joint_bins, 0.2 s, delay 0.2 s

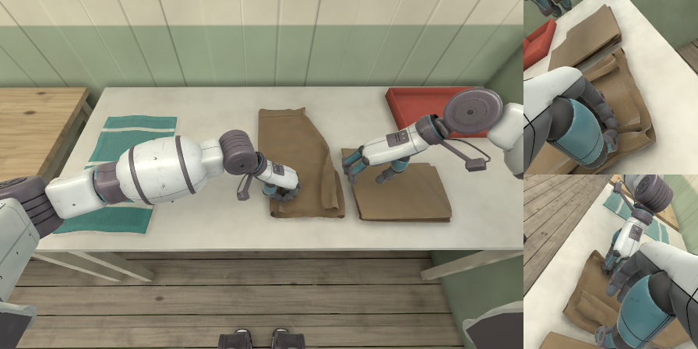R joints 44 75 -47 122 99 -59 -51, 460 -278 167, 0 -1 -100, 9 100 -1, 49, tips 21 23 153, 30 93 155, 6 93 154. L joints 58 37 -77 113 58 -54 -11, 475 -55 25, 0 2 -100, -15 99 2, 0, tips 23 -55 147, 30 -73 152, 6 -75 151. Torso joints 543. Base. Head 0 58. Camera 131 0 707, 53 0 -85, 0 -100 0

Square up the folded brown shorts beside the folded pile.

128 128 128 128 128 128 128 106 128 128 128 128 128 128 128 128 128 128 127 128 127 128 128 128 0 128 129 129 128 128 128 128 129 128 128 128 128 128 128 128
